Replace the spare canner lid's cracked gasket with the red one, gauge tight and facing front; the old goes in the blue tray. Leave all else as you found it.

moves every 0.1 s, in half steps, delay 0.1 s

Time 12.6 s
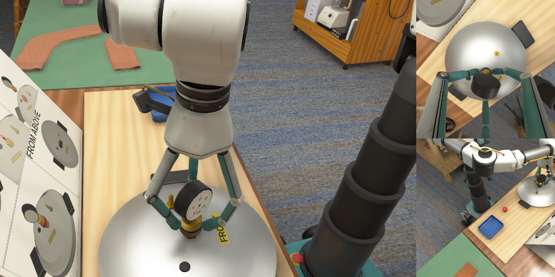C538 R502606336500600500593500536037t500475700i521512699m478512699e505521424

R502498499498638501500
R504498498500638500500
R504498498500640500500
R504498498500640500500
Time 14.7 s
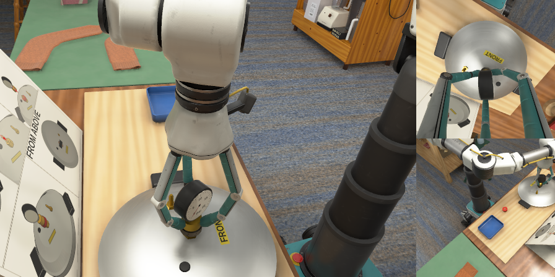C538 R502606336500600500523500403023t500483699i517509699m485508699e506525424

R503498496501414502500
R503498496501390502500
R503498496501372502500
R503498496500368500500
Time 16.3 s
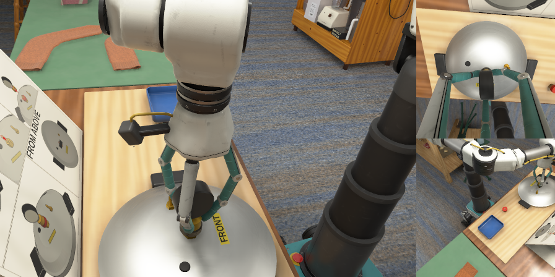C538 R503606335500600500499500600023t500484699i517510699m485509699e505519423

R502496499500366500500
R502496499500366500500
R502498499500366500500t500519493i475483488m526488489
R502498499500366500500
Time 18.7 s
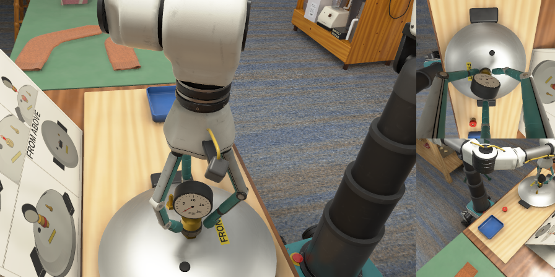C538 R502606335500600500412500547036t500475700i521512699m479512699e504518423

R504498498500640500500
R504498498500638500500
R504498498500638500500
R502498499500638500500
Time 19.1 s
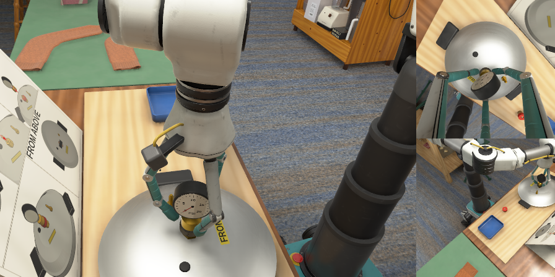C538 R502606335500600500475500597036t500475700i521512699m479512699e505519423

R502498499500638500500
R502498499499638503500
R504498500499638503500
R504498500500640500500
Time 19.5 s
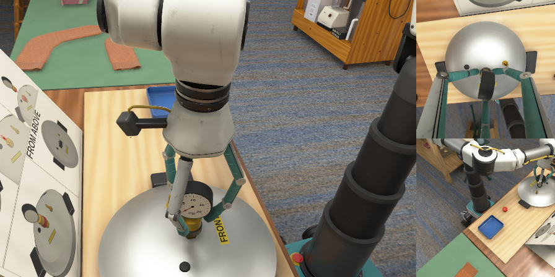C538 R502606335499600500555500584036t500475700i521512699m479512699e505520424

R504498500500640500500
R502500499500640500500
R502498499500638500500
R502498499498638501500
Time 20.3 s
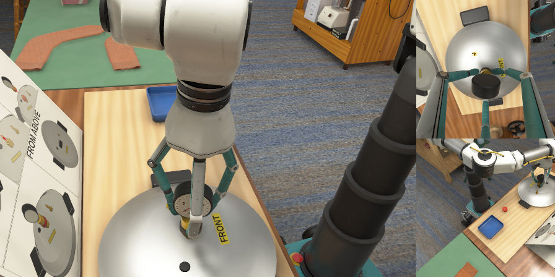C538 R502606336499600500578500438036t500475700i521512699m479512699e505523424

R502498499500610500500t500505500i496498500m504498500
R502498499500580500500t500505500
R502498499500544500500t500505500i496498500m504498500
R504498500500520500500t500501500i496498500m504498500
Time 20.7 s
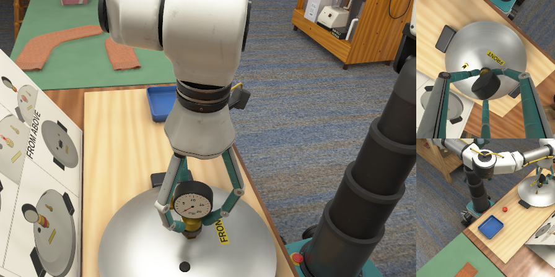C538 R502606336500600500527500404028t500480700i518510699m482510699e506525424

Ri500501500m504498500
Rt500506498i495498498m504497498
Rt500514496i486492495m514492495
Rt500517494i482489493m518489492
R504498498m518489493
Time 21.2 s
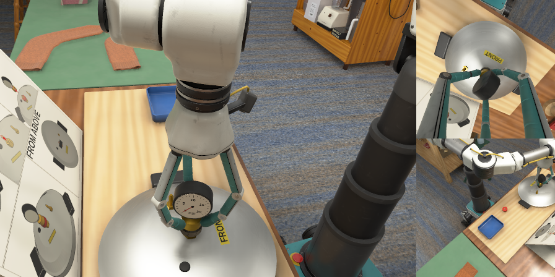C538 R502606336500600500523500403024t500482699i516509699m484510699e506525424

R504498498500488500500t500515495
R504498498500466500500i483489493m519488492
R504498498500434500500
R503496496500402500500t500516495i483488493m520488492
R504496498500380500500t500515496i485488494m519491493
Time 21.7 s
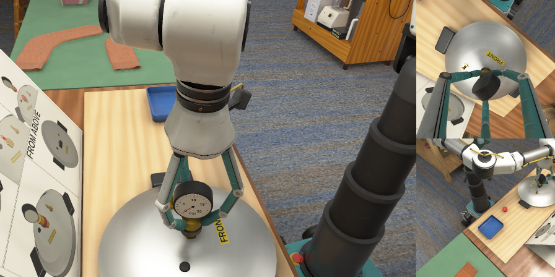C538 R502606336500600500546500411024t500482699i515511699m484508699e505524424

R504496498500370500500i486487494
R504496498500366500500
R504498498501366502500
R504498498501366502500
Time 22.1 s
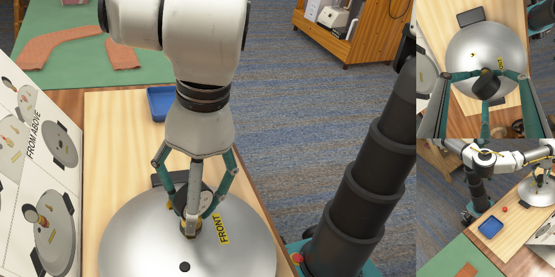C538 R502606336500600500595500468024t500482699i515510699m484508699e505522424

R504498498501366502500i485486494m519492493
R502496499500366500500
R502496499502366499500
R502498499502364499500
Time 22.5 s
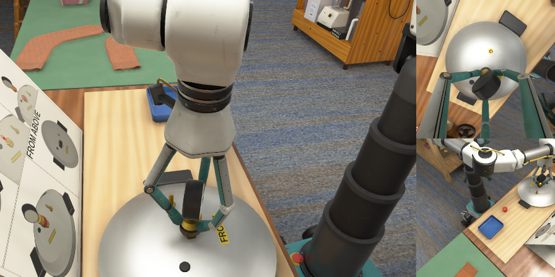C538 R502606335499600500589501545024t500482699i516510699m485509699e505520424

R503498501501364502500
R503498501500366500500i485485493m519492493
R503498501500366500500
R502498499502366499500
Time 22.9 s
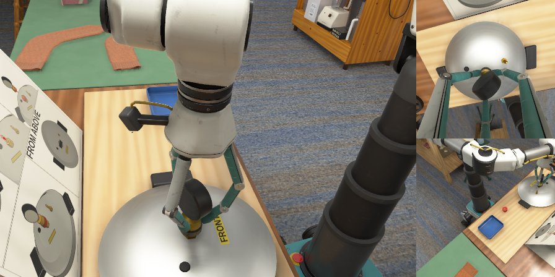C538 R502606335499600500529500596024t500482699i516510699m485509699e505519424

R502498499501366502500
R502496499500366500500
R502496499500366500500t500515495i484484493m520492493
R501498497500366500500t500517494i481482491m523490491
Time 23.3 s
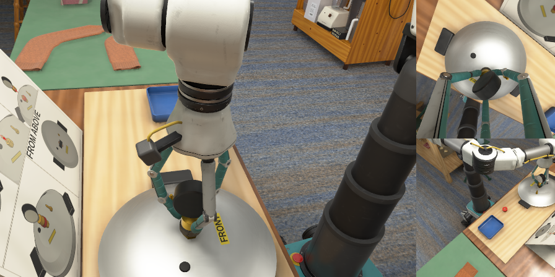C538 R503606336499600500451500587024t500482699i516510699m485509699e504518423

R501498497500366500500t500519493i479481490m525489490
R501496497501366502500t500520493i478480489m527488489
R501496497501366502500
R501496497501364502500
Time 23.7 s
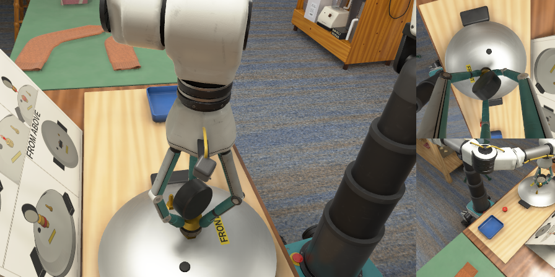C538 R502606336499600500403499526023t500482699i516510699m485509699e504517423

R503496496502364499500
R503496496502366499500
R503496496502366499500
R503496496500380500500t500510497i488490496m513494496
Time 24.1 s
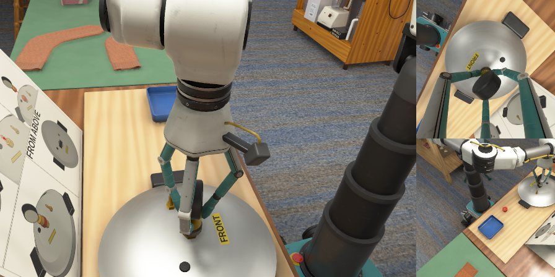C538 R502606336500600500414500448023t500482699i517509699m486509699e504516423

R504498495500406500500t500499500i500500501m500499500
R505498497500442500500i501500500m499500500
R505498497500474500500t500499500i502500500m500501500
R504498498500518500500t500499499i502500499m500502499
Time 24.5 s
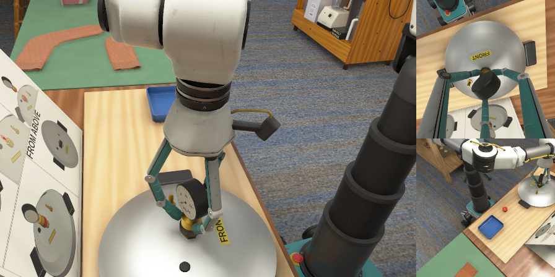C538 R502606336500600500452500412027t500480699i518510700m483509699e504516423

R502498499500566500500t500498500i502501500m500502500
R502498499500604500500t500497500i502502500m498502499
R502498499500624500500
R502498499500630500500i501501500m498501500
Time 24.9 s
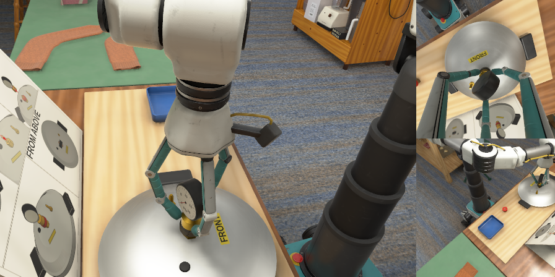C538 R502606335500600500422500438032t500477699i520511699m481511699e504516423

R503498501500630500500i501500500m498501501
R504498500498630501500t500499500i501500500
R504498500498630501500
R504498498500630500500i501501500m499500500
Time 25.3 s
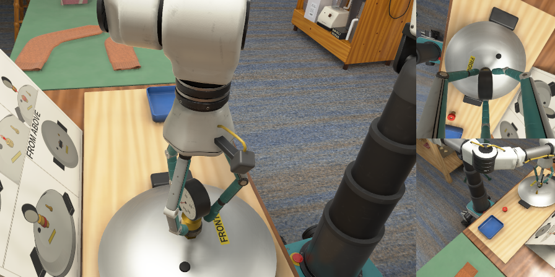C538 R502606336500600500401500511036t500475699i521512699m479512699e504517423

R502498499500630500500
R502498499500630500500
R503498501500630500500
R503498501500630500500
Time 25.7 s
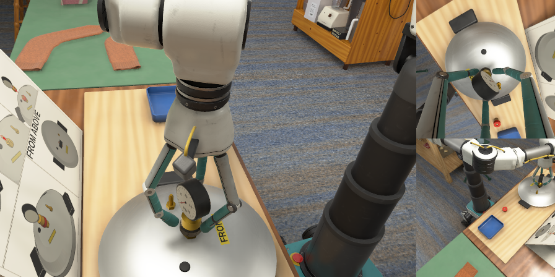C538 R502606335500600500437500577037t500475699i522513699m478512699e504518423

R504498498500630500500
R504498498500630500500
R504498498500630500500
R502498499501630502500
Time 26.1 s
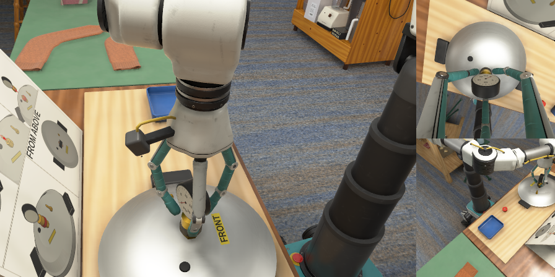C538 R502606335500600500509500600037t500475699i522513699m478512699e505519424

R502498499501630502500
R504498498499632503500
R504498498498632501500
R504498500498630501500
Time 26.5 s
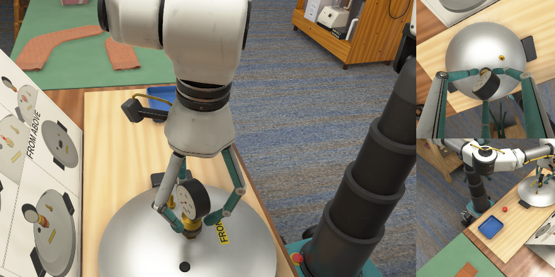C538 R502606335499600500577501564037t500475699i522513699m478512699e505520424

R503500501500630500500
R502500499500630500500
R502498499500630500500
R504496498500630500500
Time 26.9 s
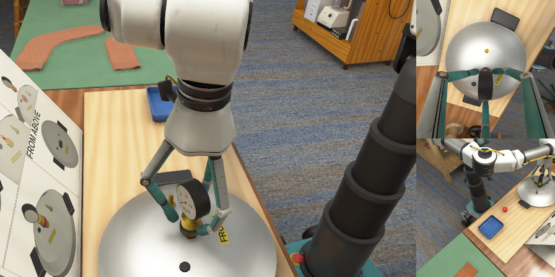C538 R502606336499600500600501491037t500475699i522513699m478512699e505522424

R504498498500630500500
R504498498500616500500t500504500i496498500m504498500
R502498499498592501500
R502498499498560501500t500504500i496498500m504498500
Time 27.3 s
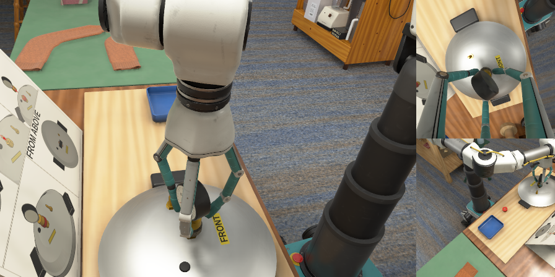C538 R502606335500600500568501427032t500478699i520512699m480511699e505523424

Rt500504500i496497500m504498500
R504498500500512500500t500504500i496497500m504498500
R504498498t500500501i499500500m501500500
Rt500507497i490495496m510494496
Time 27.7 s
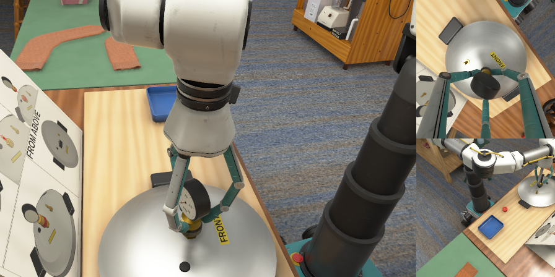C538 R502606336499600500552500415027t500480700i517510700m483510700e505524424

Rt500516494i481489492m519488492
R502498499500486500500t500521492i474485489m526485489
R502498499500464500500m525485489
R502496499500436500500
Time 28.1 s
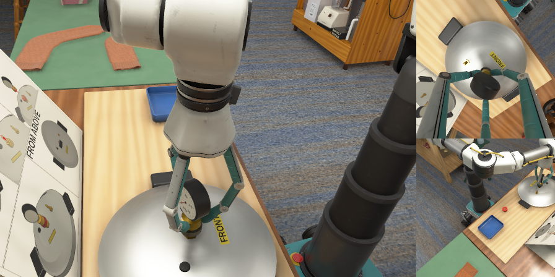C538 R502606336500600500555500417023t500482698i515509699m485509699e505524424

R504496498500408500500
R504496498501390502500t500516495i481485492m522489492
R504496498501380502500t500513496i486487493m519492493
R504496498501378502500m519493493
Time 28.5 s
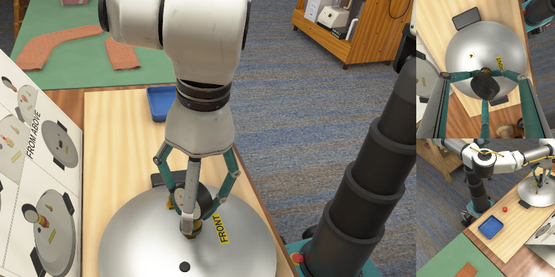C538 R502606336499600500590500457023t500482698i514511699m484507699e505522424

R502496499502376499500i485486493
R502496499502378499500
R502496499500378500500
R502496499501378502500
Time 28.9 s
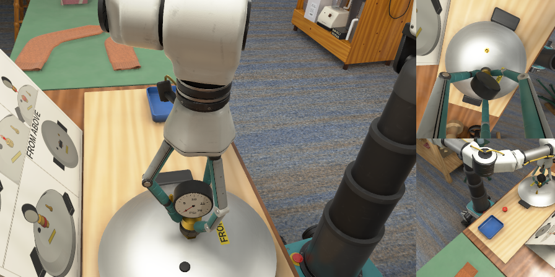C538 R502606335500600500596500529024t500482698i515510699m484508699e505521424

R503496501501376502500
R502496499501376502500i484484493m520491493
R502496499500376500500t500516495i481483491m523490491
R502496499500378500500t500518494i479481490m525489490
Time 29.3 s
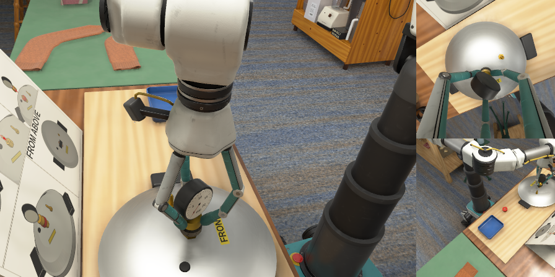C538 R502606335499600500551500586024t500482698i516510699m485508699e505519424

R502496499500378500500t500519494i477481489m526488489
R502496499501384502500
R502496499501394502500
R502496499500412500500
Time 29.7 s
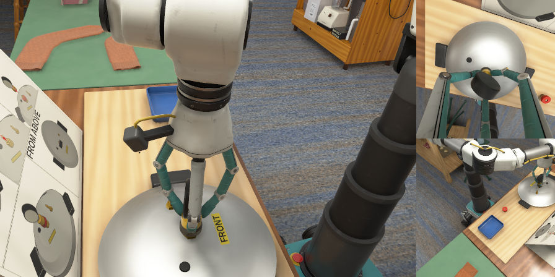C538 R502606336499600500483500599023t500482698i515510699m485508699e504518423

R501496497500430500500
R501494497500446500500i478480489m526489489
R501494497500454500500
R501494497500460500500
